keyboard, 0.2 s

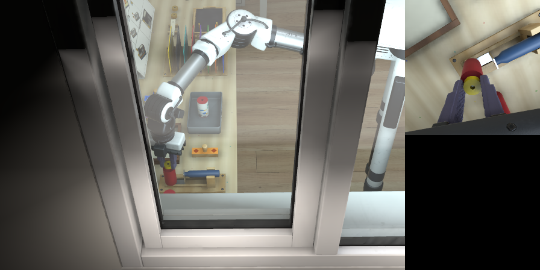R -180 1333 1141, 1 100 0, 96 -1 -29, 23. Base. Camera 1433, -4 73 68, 100 6 0

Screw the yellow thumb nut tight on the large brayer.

> e1 z15
